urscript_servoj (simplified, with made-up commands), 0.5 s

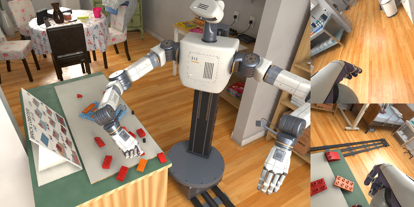R joints 74 27 -65 56 99 -81 -62, 654 -153 92, -3 -4 -100, 7 100 -4, 27, tips 16 18 107, 16 76 107, 7 43 74, -10 40 66, -21 39 59. L joints 61 75 -59 102 73 -59 18, 565 394 127, 0 0 -100, -98 17 0, 96, tips 15 12 123, 21 -106 124, 4 -106 125, -13 -107 122, -28 -104 102. Torso joints 660. Base. Camera 1258 263 888, -73 -35 -58, -43 90 -1
right: servoj([1.2885, 0.4784, -1.1262, 0.9838, 1.7301, -1.4107, -1.0756])
right: rq_move(184)
right: set_thumb([0.016, 0.018, 0.107])
right: set_index([0.016, 0.076, 0.107])
right: set_middle([0.007, 0.043, 0.074])
right: set_ring([-0.010, 0.040, 0.066])
right: set_little([-0.021, 0.039, 0.059])
left: servoj([1.0717, 1.3009, -1.0319, 1.7884, 1.2695, -1.0324, 0.3196])
left: rq_move(0)
left: set_thumb([0.015, 0.012, 0.123])
left: set_index([0.021, -0.106, 0.124])
left: set_middle([0.004, -0.106, 0.125])
left: set_ring([-0.013, -0.107, 0.122])
left: set_little([-0.028, -0.104, 0.102])
set_torso([0.660])
set_base([0.000, 0.000, 0.0000])

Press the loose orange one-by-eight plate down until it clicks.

right: servoj([1.2740, 0.5769, -1.0871, 1.0762, 1.7349, -1.3538, -0.9846])
right: set_thumb([0.017, 0.018, 0.106])
right: set_middle([0.007, 0.043, 0.073])
right: set_ring([-0.010, 0.040, 0.067])
right: set_little([-0.021, 0.040, 0.059])
left: servoj([1.0723, 1.3006, -1.0320, 1.7891, 1.2681, -1.0341, 0.3205])
set_base([0.000, 0.000, 0.0004])
